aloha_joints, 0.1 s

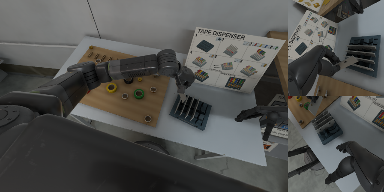R joints 48 70 -64 84 112 -79 -10, 333 -358 139, -71 27 -65, 68 53 -51, 96, tips 15 -12 123, 21 106 124, 4 106 125, -13 107 122, -28 104 102. L joints 53 21 -69 101 43 -65 16, 437 -46 146, 5 2 -100, -57 82 -1, 0, tips 14 -39 124, 24 -52 125, 6 -54 125, -10 -43 56, -22 -42 51. Torso joints 350. Base. Head 19 61. Camera 58 19 674, 45 16 -88, 32 -95 0
[0.918, 0.367, -1.205, 1.770, 0.756, -1.133, 0.280, 0.00, 0.014, -0.039, 0.124, 0.024, -0.052, 0.125, 0.006, -0.054, 0.125, -0.010, -0.043, 0.056, -0.022, -0.042, 0.051, 0.833, 1.214, -1.112, 1.473, 1.951, -1.377, -0.176, 1.00, 0.015, -0.012, 0.123, 0.021, 0.106, 0.124, 0.004, 0.106, 0.125, -0.013, 0.107, 0.122, -0.028, 0.104, 0.102, 0.350, 0.000, 0.000, 0.000, 0.326, 1.062]

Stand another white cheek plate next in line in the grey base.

[0.981, 0.247, -1.262, 1.642, 0.966, -1.068, -0.032, 0.00, 0.017, -0.056, 0.118, 0.022, -0.044, 0.122, 0.006, -0.048, 0.122, -0.011, -0.043, 0.055, -0.022, -0.042, 0.051, 0.833, 1.214, -1.112, 1.474, 1.951, -1.377, -0.175, 1.00, 0.015, -0.012, 0.123, 0.021, 0.106, 0.124, 0.004, 0.106, 0.125, -0.013, 0.107, 0.122, -0.028, 0.104, 0.102, 0.350, 0.000, 0.000, 0.000, 0.326, 1.061]
